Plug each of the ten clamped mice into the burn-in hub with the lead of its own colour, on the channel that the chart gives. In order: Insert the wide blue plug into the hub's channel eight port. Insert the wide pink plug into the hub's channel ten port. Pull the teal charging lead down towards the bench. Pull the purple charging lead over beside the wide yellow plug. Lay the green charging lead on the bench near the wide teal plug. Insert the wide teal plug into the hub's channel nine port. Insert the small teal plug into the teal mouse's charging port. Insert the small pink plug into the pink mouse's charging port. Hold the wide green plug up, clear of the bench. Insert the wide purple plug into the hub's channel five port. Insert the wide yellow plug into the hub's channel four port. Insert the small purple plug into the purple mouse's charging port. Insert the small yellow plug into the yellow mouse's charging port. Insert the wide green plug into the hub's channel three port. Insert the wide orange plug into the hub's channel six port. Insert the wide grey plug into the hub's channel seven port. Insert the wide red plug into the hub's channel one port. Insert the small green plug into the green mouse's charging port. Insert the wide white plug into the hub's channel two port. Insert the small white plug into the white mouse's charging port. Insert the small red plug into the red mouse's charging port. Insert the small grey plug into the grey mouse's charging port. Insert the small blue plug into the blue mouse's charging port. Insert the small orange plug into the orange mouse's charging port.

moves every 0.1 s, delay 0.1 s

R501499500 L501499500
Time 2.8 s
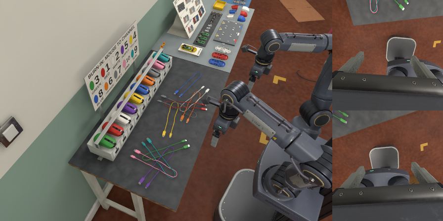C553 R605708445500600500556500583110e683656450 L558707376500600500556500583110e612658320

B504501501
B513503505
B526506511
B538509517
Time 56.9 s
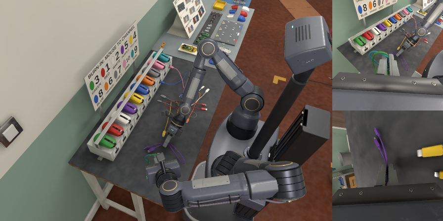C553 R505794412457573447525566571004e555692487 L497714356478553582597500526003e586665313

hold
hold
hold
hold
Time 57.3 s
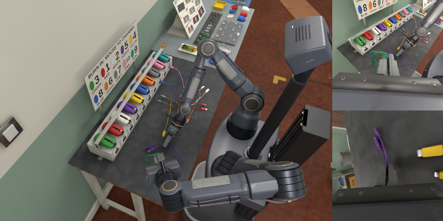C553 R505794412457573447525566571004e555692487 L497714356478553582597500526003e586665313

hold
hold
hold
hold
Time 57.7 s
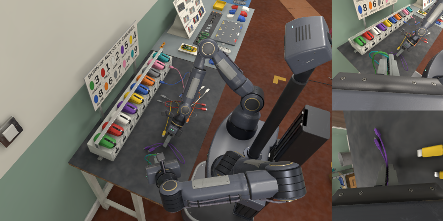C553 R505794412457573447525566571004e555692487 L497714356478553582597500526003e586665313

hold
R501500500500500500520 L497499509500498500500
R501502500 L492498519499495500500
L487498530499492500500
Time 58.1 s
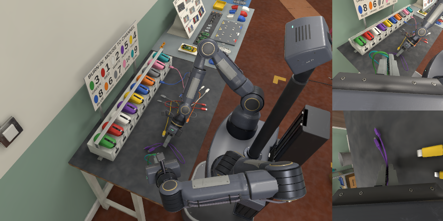C553 R505794412457573447525566571004e555692487 L496713357478553582596500526003e586665313

L485497537499490500500
L483497541499489500500
R502498501 L482497540499489500500
R505493505 L481497541499489500500
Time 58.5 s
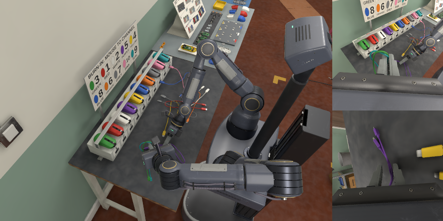C553 R505795412457573447525566571024e554692487 L489713370468555577592500538003e584664314

R509487509 L482497540499489500500
R511482513 L483496539499489500500
R513481514 L484497538499490500500
R511483513 L486497532499492500500
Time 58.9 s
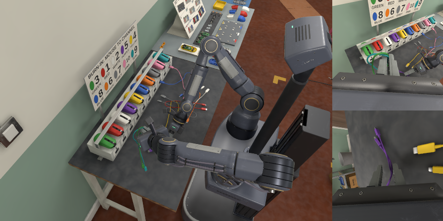C553 R508791415457573447525566571024e559688490 L481712387457556571585500552003e578661318

R509486509 L490499523499494500500
R505491506 L497509510500496500500
L503521500
L507533494500500500500
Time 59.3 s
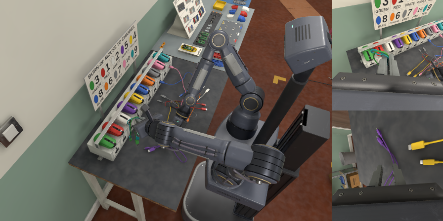C553 R511785419457573447525566571024e567684493 L477713396451558566580500560003e572659322

L509541491499500500500
L511543489498500499500
L513543487498501499500
L515541485497501498500
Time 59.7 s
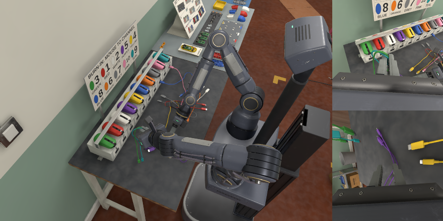C553 R511785419457573447525566571024e567684493 L480729393451558565580500560003e570659323

L517539483497501498500
L519538481496502498500
L519538480496502498500
L519537480496502498500
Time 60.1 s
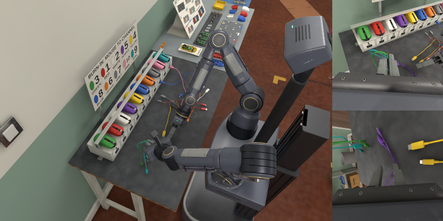C553 R511785419457573447525566571024e567684493 L486745387454562564581500558003e568658324

L519536480496502497500
L520535480495503497500
L520535479495503497500
L519531480495503497500
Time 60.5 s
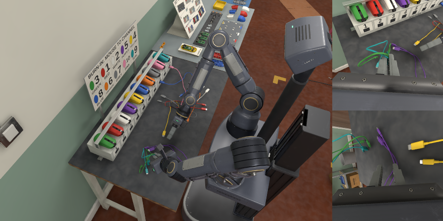C553 R511785419457573447525566571024e567684493 L494760378459567561583500556003e562658329

L518529479494504496500
L518527480493505496500
L518526480493505496500
L519526480493505496500
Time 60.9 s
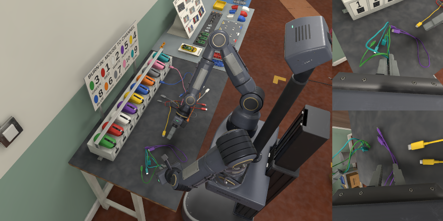C553 R511785419457573447525566571024e567684493 L501773370465574558586500551003e553658334

L518526480493504497500
L518526480493504497500
L518525480493504497500
L515521483494504497500
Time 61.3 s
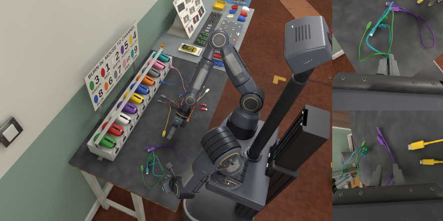C553 R511785419457573447525566571024e567684493 L508784362472580553589500546003e543660337

L513517486495503497521
L508510492
hold
hold
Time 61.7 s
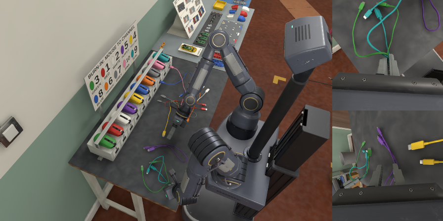C553 R511785419457573447525566571024e567684493 L513791356478585548591500542003e535664338

hold
hold
hold
hold
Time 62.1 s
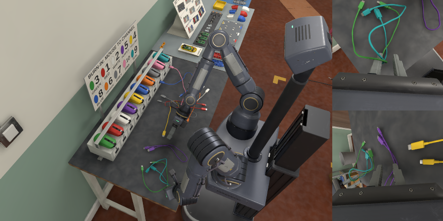C553 R511785419457573447525566571024e567684493 L513791356478585548591500542024e535664338

L501498499
L503490495
L505481490
L508474486
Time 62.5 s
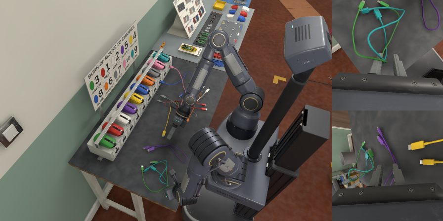C553 R511785419457573447525566571024e567684493 L513789355478585548591500542024e538663337

L508471484
L507474486
L506480489
L504489493
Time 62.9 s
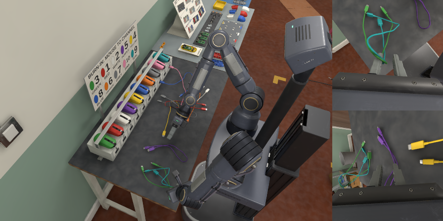C553 R511785419457573447525566571024e567684493 L516779350477585548591500542024e560658329

R501499500 L502495497
hold
hold
hold
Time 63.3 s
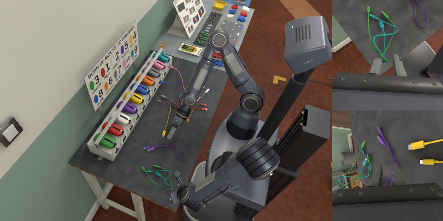C553 R511785419457573447525566571024e567684493 L517776348478585548591500542024e568658326

hold
hold
hold
hold
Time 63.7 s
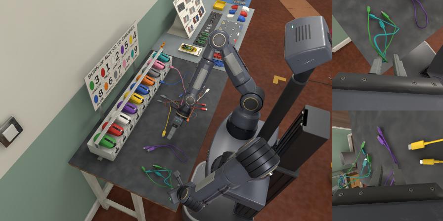C553 R511785419457573447525566571024e567684493 L517776348478585548591500542024e568658326

hold
hold
hold
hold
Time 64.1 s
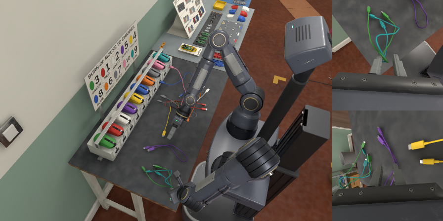C553 R511785419457573447525566571024e567684493 L517776348478585548591500542024e568658326

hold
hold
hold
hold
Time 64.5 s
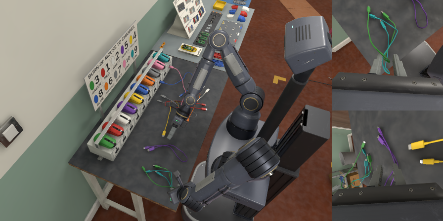C553 R511785419457573447525566571024e567684493 L517776348478585548591500542024e568658326

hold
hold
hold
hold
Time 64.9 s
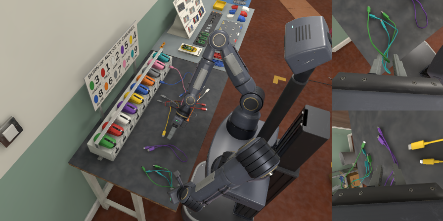C553 R511785419457573447525566571024e567684493 L517776348478585548591500542024e568658326

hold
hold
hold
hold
